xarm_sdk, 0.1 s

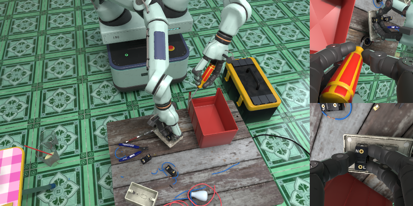R 799 -34 98, 17 15 -97, -88 -43 -22, 15, tips 0 -20 176, 15 18 177, -15 18 178. L 682 112 261, 25 -42 -87, 28 -83 48, 5, tips 0 10 172, 15 -18 176, -15 -16 180. Camera 1300 -205 999, -60 13 -79, 22 98 -1
right.set_servo_cartesian([799.3, -34.0, 97.8, -167.3, 3.3, -63.1])
right.set_gripper_position(85)
right.move_thumb(0.0, -19.5, 176.4)
right.move_index(15.2, 18.1, 177.5)
right.move_middle(-15.2, 18.2, 177.5)
left.set_servo_cartesian([682.2, 112.2, 261.0, 151.0, -5.0, 21.5])
left.set_gripper_position(25)
left.move_thumb(0.0, 10.0, 171.8)
left.move_index(15.2, -18.2, 176.3)
left.move_middle(-15.2, -16.0, 180.4)

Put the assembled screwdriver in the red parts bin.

right.set_servo_cartesian([812.2, -26.2, 85.5, -170.0, 0.9, -62.2])
right.set_gripper_position(0)
right.move_thumb(0.0, 2.6, 166.7)
right.move_index(15.2, -0.1, 170.2)
right.move_middle(-15.2, -1.9, 169.0)
left.set_servo_cartesian([692.0, 119.0, 258.6, 154.4, -8.9, 18.6])
left.set_gripper_position(0)
left.move_thumb(0.0, -10.3, 160.3)
left.move_index(15.2, 4.4, 166.2)
left.move_middle(-15.2, -0.8, 175.4)
